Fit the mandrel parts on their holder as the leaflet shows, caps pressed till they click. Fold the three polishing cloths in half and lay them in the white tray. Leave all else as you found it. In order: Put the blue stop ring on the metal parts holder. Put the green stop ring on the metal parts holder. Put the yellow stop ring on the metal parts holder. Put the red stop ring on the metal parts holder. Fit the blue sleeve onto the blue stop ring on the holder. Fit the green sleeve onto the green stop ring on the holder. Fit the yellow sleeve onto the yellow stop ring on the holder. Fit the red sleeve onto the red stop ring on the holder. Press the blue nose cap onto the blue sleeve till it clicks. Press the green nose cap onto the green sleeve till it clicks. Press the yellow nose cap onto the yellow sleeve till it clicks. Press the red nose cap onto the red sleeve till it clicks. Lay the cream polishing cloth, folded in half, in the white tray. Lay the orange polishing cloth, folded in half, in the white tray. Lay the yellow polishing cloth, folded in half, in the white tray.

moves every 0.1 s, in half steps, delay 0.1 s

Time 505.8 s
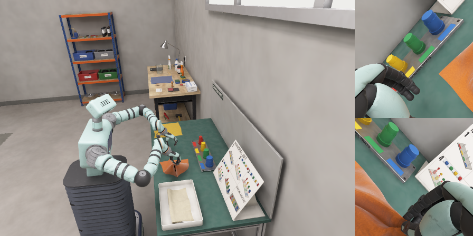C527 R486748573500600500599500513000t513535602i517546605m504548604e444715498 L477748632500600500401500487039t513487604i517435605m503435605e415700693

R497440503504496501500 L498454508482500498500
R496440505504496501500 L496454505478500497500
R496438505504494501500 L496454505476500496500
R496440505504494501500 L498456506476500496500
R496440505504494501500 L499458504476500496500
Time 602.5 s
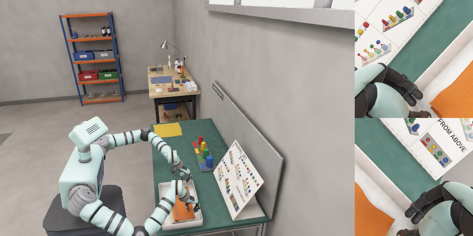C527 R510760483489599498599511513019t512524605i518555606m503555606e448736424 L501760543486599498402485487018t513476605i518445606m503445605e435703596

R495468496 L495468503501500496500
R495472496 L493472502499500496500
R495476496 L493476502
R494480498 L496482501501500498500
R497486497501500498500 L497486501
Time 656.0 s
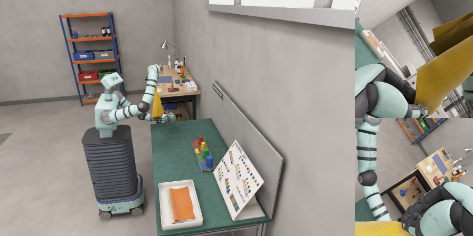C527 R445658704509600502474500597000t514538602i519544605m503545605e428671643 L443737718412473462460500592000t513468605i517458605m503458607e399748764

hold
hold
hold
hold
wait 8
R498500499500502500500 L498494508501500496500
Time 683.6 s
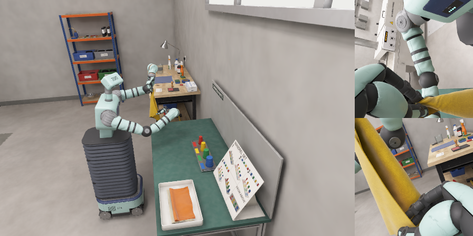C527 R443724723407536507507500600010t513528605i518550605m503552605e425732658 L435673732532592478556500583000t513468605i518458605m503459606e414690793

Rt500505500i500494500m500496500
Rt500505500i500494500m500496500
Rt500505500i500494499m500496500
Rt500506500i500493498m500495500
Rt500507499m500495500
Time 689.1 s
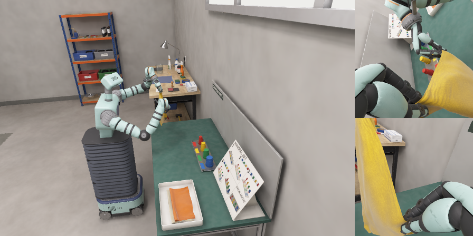C527 R462712704462584538571501571000t512535606i519541605m503542606e425729637 L452681744524596517442500582000t513467605i518458605m503459606e408688804

R509486490489516490500 L511510506500474500500e503504497
R508486490489514490500 L511510506499474502500
R508486490490514491500e504488501 L513510506497476501500
R509484490490516491500 L513508506497476501500
R507486492490516492500 L509510505497474501500
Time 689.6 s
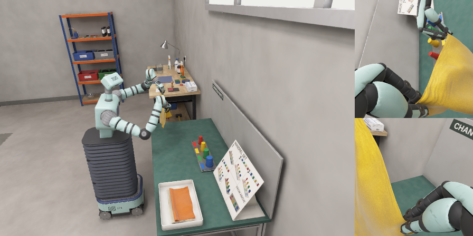C527 R465709701474591534580501559000t512535606i519541605m503542606e426725635 L456684746518596520424500565000t513467605i518458605m503459606e408687805

R507486492490516492500 L510510503498474499500
R509486490488516492500 L511510504498474499500
R509486490487514494500 L513512504497474501500
R509486492487514494500 L513512504497474501500
R508484494488516492500 L511512504498474499500
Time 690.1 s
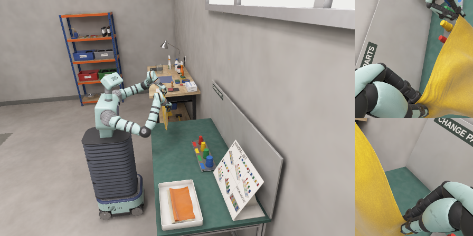C527 R469706698485595526588501547000t512535606i519541605m503542606e428719633 L460688747511597522410500545000t513467605i518458605m503459606e408685804

R508484494488516492500 L511512504498474499500e505500491
R508484494487514494500 L511512504498476499500e509502486
R508486494487514494500 L512512502497476501500
R508486494489516496500 L512514502497474501500
R508484494489516496500 L512512502498474499500
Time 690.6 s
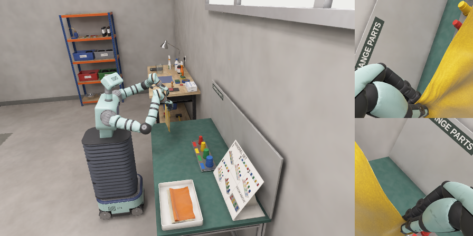C527 R472703696494598516594501534000t512535606i519541605m503542606e430712632 L464693747505598522402500521000t513467605i518458605m503459606e409683802

R508484496487516496500 L512512502498474499500
R508486496487514496500e506476515 L512514502498474499500
R509486497487514496500e505478516 L512514502498476499500
R507488498489514496500 L510512501498478499500
R504488499490512497500 L508510501498480499500
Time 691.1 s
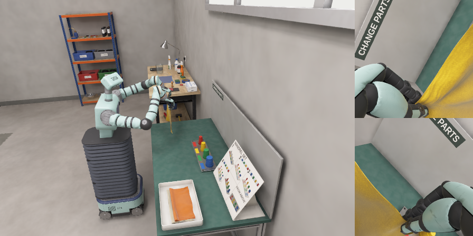C527 R476700694498600505598501519000t512535606i519541605m503542606e431703634 L468697748499598520400500497000t513467605i518458605m503459606e410681799

R503490497492508498500 L504506499498486499500
R501492498494506498500 L502502501501490498500
L500500500
hold
R498496499
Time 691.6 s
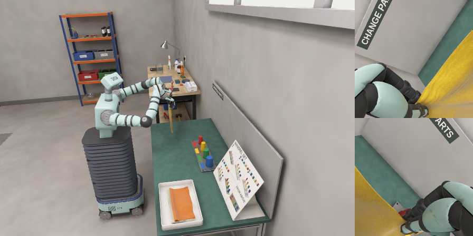C527 R477699694499600499599501513000t512535606i519541605m503542606e431698635 L470699748498598520401501487000t513467605i518458605m503459606e410680797

hold
hold
hold
hold
hold
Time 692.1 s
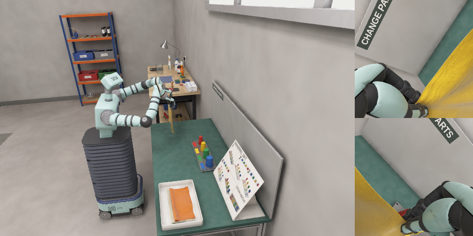C527 R477699694500600500599501513000t512535606i519541605m503542606e431699635 L470699748498598520401501487000t513467605i518458605m503459606e410680797

hold
hold
hold
hold
hold
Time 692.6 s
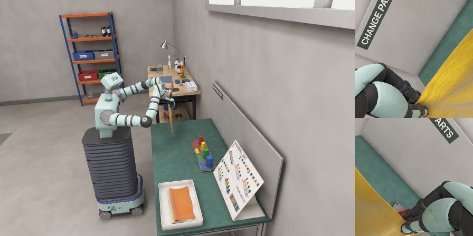C527 R477699694500600500599501513000t512535606i519541605m503542606e431699635 L470699748498598520401501487000t513467605i518458605m503459606e410680797

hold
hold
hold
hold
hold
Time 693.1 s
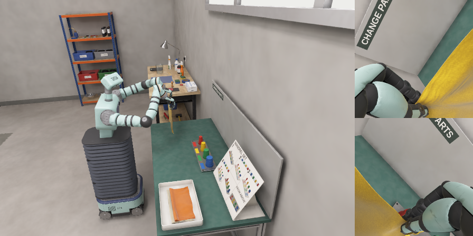C527 R477699694500600500599501513000t512535606i519541605m503542606e431699635 L470699748498598520401501487000t513467605i518458605m503459606e410680797

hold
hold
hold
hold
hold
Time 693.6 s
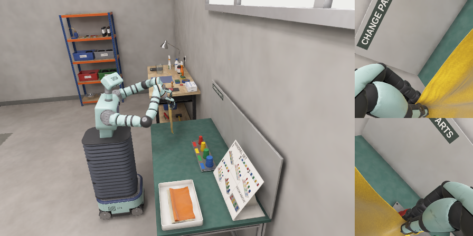C527 R477699694500600500599501513000t512535606i519541605m503542606e431699635 L470699748498598520401501487000t513467605i518458605m503459606e410680797

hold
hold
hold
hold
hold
B500497500
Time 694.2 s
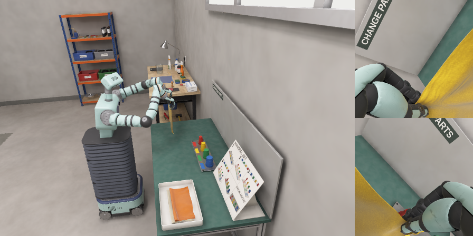C527 R477699694500600500599501513000t512535606i519541605m503542606e431699635 L470699748498598520401501487000t513467605i518458605m503459606e410680797

B500492500
B500486500
L498496493500500500500 B500480500
B500475500
B500470500
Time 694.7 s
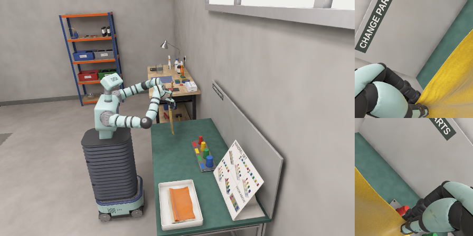C527 R478699687500600499599501513000t512535606i519541605m503542606e432699629 L471699741498598519401501487000t513467605i518458605m503459606e411680791

B500465500
B500460500
B500455500
B499451500
B499447501
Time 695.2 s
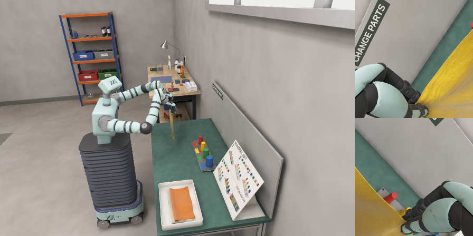C527 R481699666500600499599501513000t512535606i519541605m503542606e435699609 L473699720498598519401501487000t513467605i518458605m503459606e414680771

B500443501
B500439500
B500436500
B500434500
B500432500
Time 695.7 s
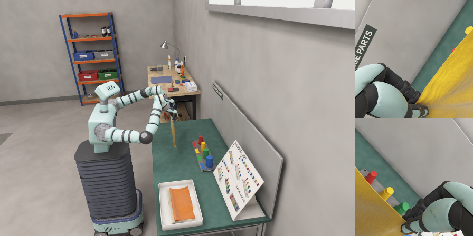C527 R485699633500600499599501514000t512535606i519541605m503542606e439699578 L478699687498598520401501487000t513467605i518458605m503459606e418680739

B499430500
B499429500
B500427500
B500427500
B500427500
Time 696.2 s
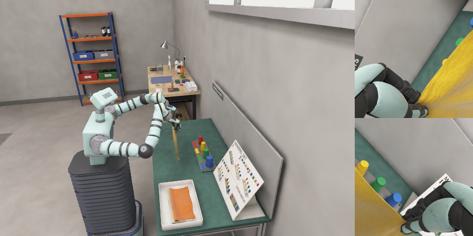C527 R490699594500600499599500514000t512535606i519541605m503542606e444699539 L482699648498598520401501487000t513467605i518458605m503459606e423680701

B500427501
B499428501
B499429500
B500430500
B500432500
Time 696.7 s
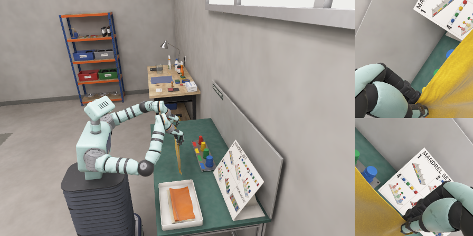C527 R495699555500600500599500514000t512535606i519541605m503542606e449699500 L488699609498598520401501487000t513467605i518458605m503459606e428680661

B500435500
B500437500
B500441500
B499445500
B499448500
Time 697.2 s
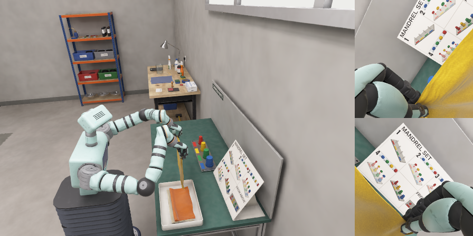C527 R500699520499600500599501514000t512535606i519541605m503542606e454699465 L493699574498598520401501487000t513467605i518458605m503459606e432680626

B500452501
L497498503 B500457501
B500461500
B500466500
B500472500
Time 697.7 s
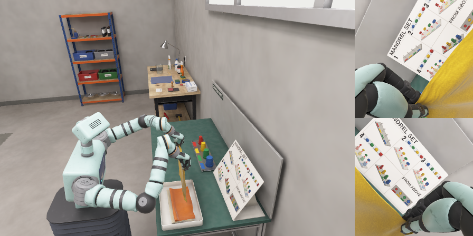C527 R503699496500600500599501514000t512535606i519541605m503542606e457699439 L496699550498598520401501487000t513467605i518458605m503459606e436680601

B500477500
B500482500
B500488500
B500493500
hold
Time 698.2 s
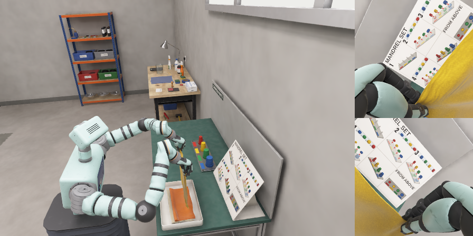C527 R504699486500600500599500514000t512535606i519541605m503542606e459698428 L497699540498598520401501486000t513467605i518458605m503459606e437680590

hold
hold
hold
hold
hold
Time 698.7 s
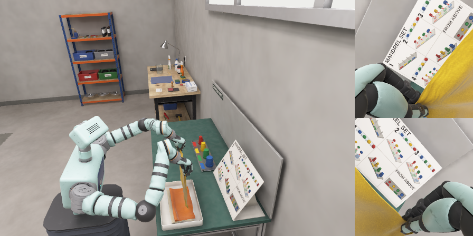C527 R504699486500600499599501514000t512535606i519541605m503542606e459699427 L497699540498598520401501486000t513467605i518458605m503459606e437680589

hold
hold
hold
hold
hold
hold
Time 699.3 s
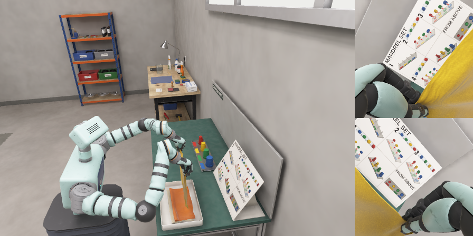C527 R504699486500600500599501514000t512535606i519541605m503542606e459699427 L497699540498598520401501486000t513467605i518458605m503459606e437680589

hold
hold
hold
hold
R498500499 L500500500
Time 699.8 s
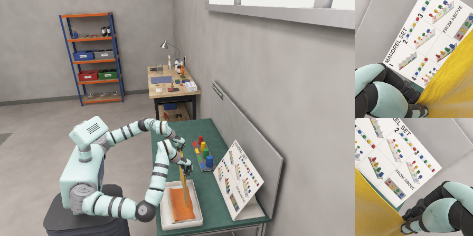C527 R504699486500600500599501514000t512535606i519541605m503542606e459699427 L497699540498598520401501486000t513467605i518458605m503459606e437680589

R502502501 L502502501
R506504500 L504504499
R506508500 L508508501
R508510501 L510510501
R511510499 L510510501
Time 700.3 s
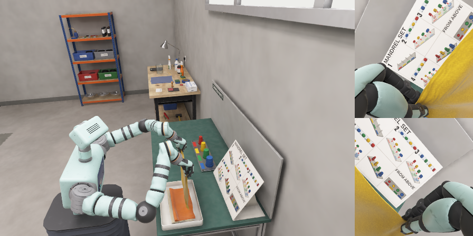C527 R506701486499600499599501514000t512535606i519541605m503542606e459700428 L499701540498598520401500486000t513467605i518458605m503459606e438681588

R511510499 L510512501
R511512499 L511512499
R511512499 L513512500
R513512500 L513512500
R513512500501502498500 L511512499
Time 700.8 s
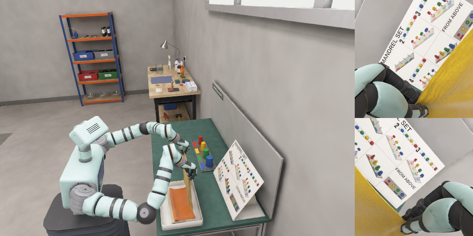C527 R510705486499600500599501514000t512535606i519541605m503542606e459704429 L503705540498598520401500486000t513467605i518458605m503459606e439685587

R511512499 L512512502
R511510499 L512510502
R511510499 L510510501
R509510499 L508510501
R506508500e500516513 L508508501
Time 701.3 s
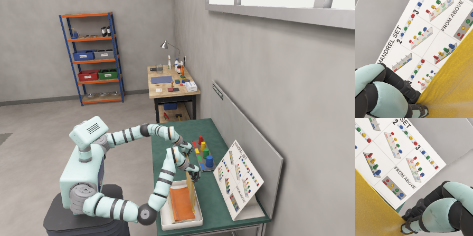C527 R514709485500600500599500513000t512535606i519541605m503542606e459707430 L507709540498598520401500486000t513467605i518458605m503459606e440688585

R504504499 L506504500
R502502501 L502502501
R500500500 L498500499
hold
hold
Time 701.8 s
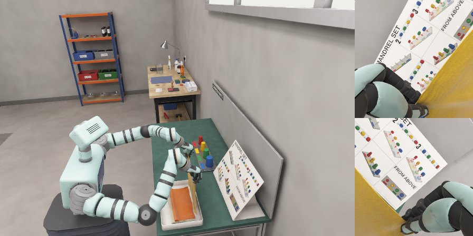C527 R516711485500600500599500513000t512535606i519541605m503542606e459710432 L509711540498598520401501486000t513467605i518458605m503459606e441689584

hold
hold
hold
hold
R492500499 L494500500
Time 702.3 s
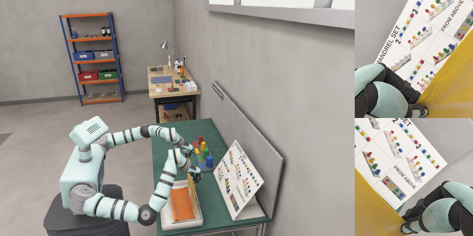C527 R516711485500600500599500513000t512535606i519541605m503542606e459710432 L509711540498598520401501486000t513467605i518458605m503459606e441689584

R487504500 L487504500
R484506499 L484508499
R480508498 L480510498
R475512498 L475512498499500502500
R473516498 L473514498
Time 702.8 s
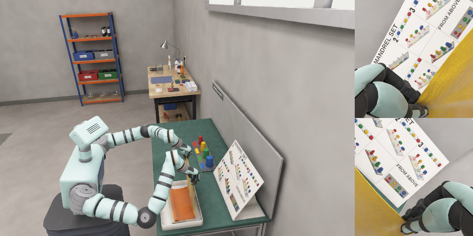C527 R513714485500600500599500513000t512535606i519541605m503542606e458711429 L505714540498598520401501487000t513467605i518458605m503459606e440690586

R472516497 L473516498
R472516497 L473518498
R474516496 L472518497
R474518496501500503500 L474518496
R473518498 L476518496
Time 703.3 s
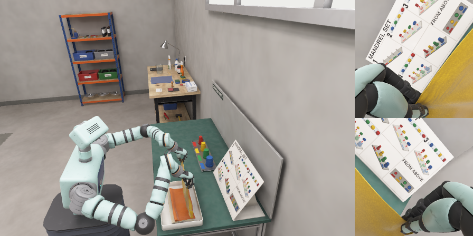C527 R506719484500600500599500513000t512535606i519541605m503542606e457715425 L498719539498598519401500487000t513467605i518458605m503459606e439692590

R475518498 L474518496
R476520496 L473518498
R476520496 L475518498
R475518498 L476520496e499518504
R475518498 L476520496
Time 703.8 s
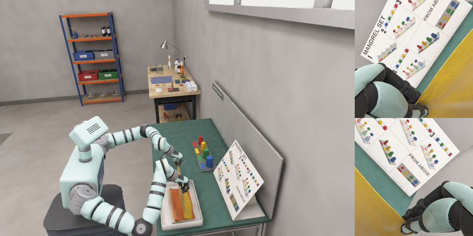C527 R499725484500600500599500513000t512535606i519541605m503542606e454719420 L492725538498598520401500487000t513467605i518458605m503459606e438694593

R476520496e490522492 L476518496
R474518496e489522494 L475518498
R474518496 L473520498
R476518496 L474520496
R476520496 L476518496
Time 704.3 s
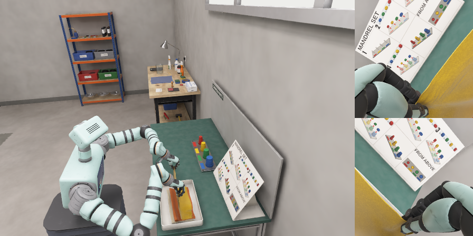C527 R493731483500600501599500513000t512535606i519541605m503542606e451724417 L486732537497598519401500487000t513467605i518458605m503459606e436697595

R475520498 L476518496
R475518498 L476520496
R476518496 L475520498
R476520496 L475518498
R475518498 L476518496
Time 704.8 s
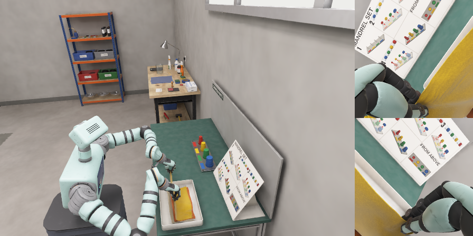C527 R487738482500600500599500513000t512535606i519541605m503542606e449727414 L480738537497598519401500487000t513467605i518458605m503459606e436699596

R478516497 L478516497
R482512498 L480514498
R485510499 L485510499
R488506498 L490506499
hold
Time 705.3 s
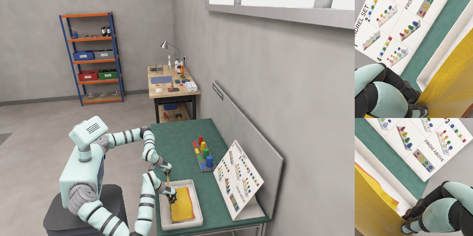C527 R482742481500600500599500513000t512535606i519541605m503542606e446730412 L475742536497598519401500487000t513467605i518458605m503459606e435701597

R496498501
hold
hold
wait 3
R496500501 L494500500
R492504499e495514503 L490504499
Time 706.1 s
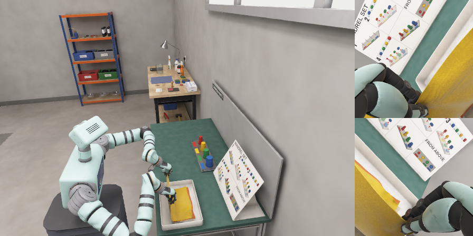C527 R482743481499600500599501513000t512535606i519541605m503542606e446730412 L475743536497598519401500487000t513467605i518458605m503459606e435701597

R488508498 L487510500502500501500
R486512498499500497500 L485512499
R488516498 L486516498e500522500
R494520498499500502500 L490518497
R506520502499500504500 L504518501499500502500
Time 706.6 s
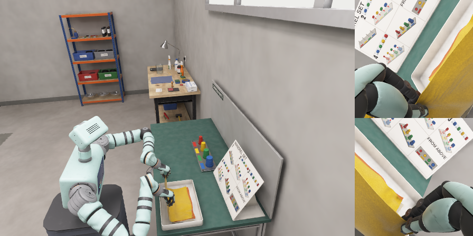C527 R480747481500600500599500513000t512535606i519541605m503542606e444734411 L472747535497598520401500487000t513467605i518458605m503459606e435703597

R515516505 L513516504499500504500
R518516504499500504500 L518516504499500504500
R518514504 L520516504499500504500
R520514504499500504500 L520516504499500504500
R520514504 L518516504
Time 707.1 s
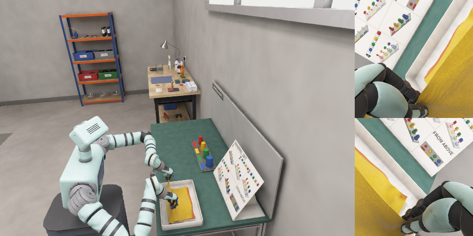C527 R484752482497600499599504513000t512535606i519541605m503542606e443737413 L477752536493598520401496487000t513467605i518458605m503459606e435708597

R518516504501500503500 L518516504499500502500
R518516504501500504500 L520514504499500504500
R520514504 L520514504499502504500
R520514504499500502500 L518516504499500504500
R518514504499500504500 L518516504499500502500
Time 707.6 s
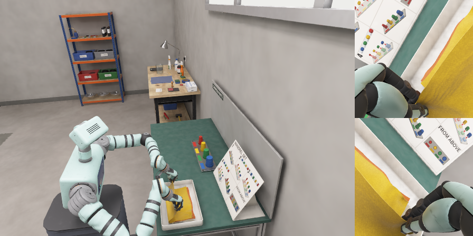C527 R490757483493600499599507513000t512535606i519541605m503542606e443739416 L482757537489598519401492487000t513467605i518458605m503459606e435713595

R520514504 L520514504499500502500
R520514504499500502500 L520514504499500504500
R520514504499500504500 L519514506499500504500
R520514504501500504500 L520514504497500503500
R520512504501500504500 L520514504497500503500
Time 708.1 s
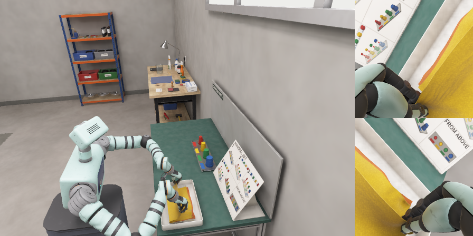C527 R496762484488599498598512513000t512535606i519541605m503542606e444740419 L488762538485597518402488487000t513467605i518458605m503459606e435716593

R520512502 L520514504497500503500
R522512503499500502500 L520514504497500503500
R522514505499500504500 L522514505496500505500
R520514504499500504500 L522514505
R520512504499500504500 L520514504499500504500
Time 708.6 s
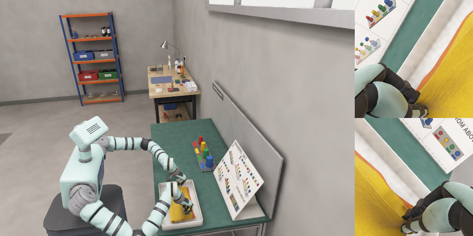C527 R503767484484599497598516513000t512535606i519541605m503542606e446740422 L495767539481597515402482487000t513467605i518458605m503459606e436719591

R520512504 L518512504496500505500
R518510502499500502500 L518510504497500503500
R514508502 L516510503497500501500
R510506503501500503500 L510506503497500501500
R506502502 L506502502
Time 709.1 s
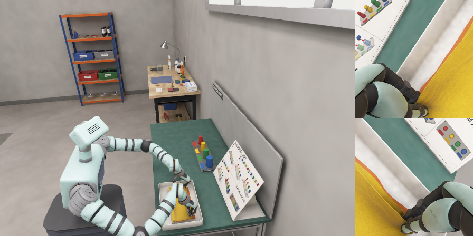C527 R508771485481598497597519513000t512535606i519541605m503542606e447739426 L500771540477596513403478488000t513467605i518458605m503459606e437720587

R502500501 L502500501
hold
hold
hold
hold
R500500500499502502500 L500500500499498504500
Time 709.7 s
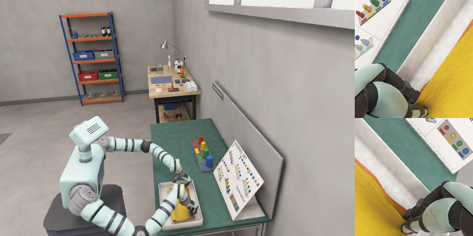C527 R509772485481598497597519513000t512535606i519541605m503542606e447739427 L501772540477596512403478488000t513467605i518458605m503459606e437721587

R502502501498502506500 L500502500498498506500
R502502501
L498498499499500502500
hold
hold
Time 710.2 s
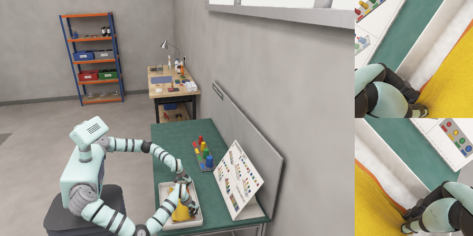C527 R509773485478598497597522512000t512535606i519541605m503542606e448738428 L501773540474596511404475487000t513467605i518458605m503459606e437721585

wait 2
Rt502513496i498493497m500496498 Lt500490497i499506498m500503498
Rt501503498i499501499m500503499 Lt500497498i500499499m500496499
Rt501492499i500510500m500510500 Lt500506499i500491500m500488500
Rt501488499i500513500m501512500 Lt500509499i500489499m500487500
Rt502487499i499512500m501512500 Lt500509500i500487499m500488500
Rt500492500i499507500m500506500 Li500492500m500495500
